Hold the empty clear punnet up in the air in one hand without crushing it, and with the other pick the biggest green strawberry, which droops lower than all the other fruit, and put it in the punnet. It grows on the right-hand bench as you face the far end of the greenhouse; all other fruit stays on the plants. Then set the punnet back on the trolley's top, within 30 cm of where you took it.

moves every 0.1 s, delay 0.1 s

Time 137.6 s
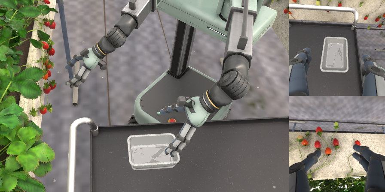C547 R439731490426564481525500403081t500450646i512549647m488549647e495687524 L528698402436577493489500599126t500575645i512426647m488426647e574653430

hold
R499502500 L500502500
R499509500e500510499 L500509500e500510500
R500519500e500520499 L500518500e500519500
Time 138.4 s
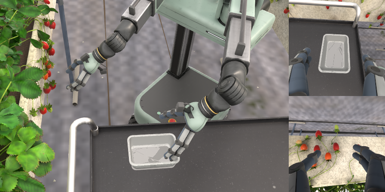C547 R439737490426564481525500403081t500450646i512549647m488549647e495694524 L528704402436577493489500599126t500575645i512426647m488426647e574660430

R500505500
hold
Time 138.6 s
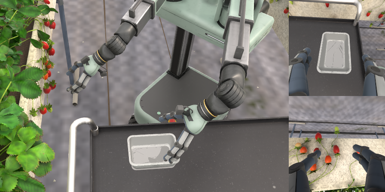C547 R439740490426564481525500403081t500450646i512549647m488549647e495697524 L529707402436577493489500599126t500575645i512426647m488426647e574663430

L500500500
hold
hold
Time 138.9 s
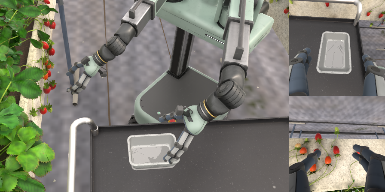C547 R439741490426564481525500403081t500450646i512549647m488549647e495697524 L528708402436577493489500599126t500575645i512426647m488426647e574663430

hold
R500507500500500504500t500510500i500491500m500491500 L499504500
R499517500499500508500t500513500i500488500m500488500 L498509500
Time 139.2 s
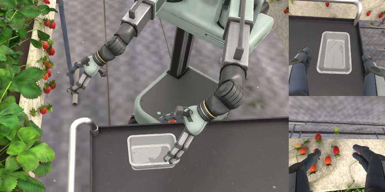C547 R439741490426564481525500403081t500450646i512549647m488549647e495697524 L529708402436577493489500599126t500575645i512426647m488426647e574663430

R499531500497501514500i500488500m500488500 L498517499
R498542500495501519500t500503500i500495500m500495500 L497523498
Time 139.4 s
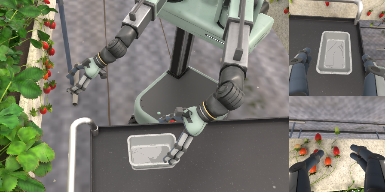C547 R439743490424562481525500403067t500458646i512542647m488542647e496699524 L528709402436577493489500599126t500575645i512426647m488426647e574664430

R498552500495500522500i500499500m500499500 L497525498
R498556499494500524500t500507499i500495499m500495499 L497524498500499500500
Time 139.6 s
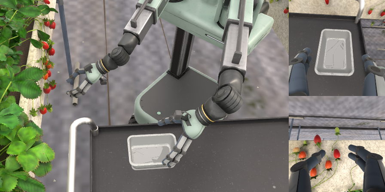C547 R438750490417552480524500403058t500462646i512537647m488537647e498708524 L528713402436577493489500599126t500575645i512426647m488426647e574667430

R499557498494499525500t500503500i500497500m500497500 L497521498
R499555498494499524500t500509498i500493499m500493499 L498518499
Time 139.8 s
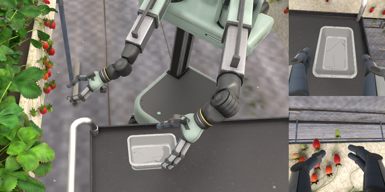C547 R437759490411541479523501403053t500464645i512535646m488535646e501720524 L527717401436577493489500599126t500575645i512426647m488426647e573670430

R500546498495499520500t500499500i500500501m500500501 L498515499
R500535499496499515500i500501500m500501500 L499512499
